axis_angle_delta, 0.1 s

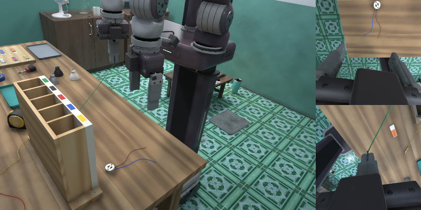R 364 27 273, 0 1 -100, 94 -34 0, 2. L 426 264 267, 0 0 -100, -20 -98 0, 94. Base. Camera 754 645 564, -60 -59 -54, -74 67 9

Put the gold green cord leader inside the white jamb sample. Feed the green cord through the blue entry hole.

right position: 2.4 1.5 -0.6; rotation: 0.62 -0.78 -0.11 0.2; gripper: 0.5
left position: 0.0 0.0 0.0; rotation: -0.55 0.83 -0.05 0.1
base: 0.0 0.0 0.0
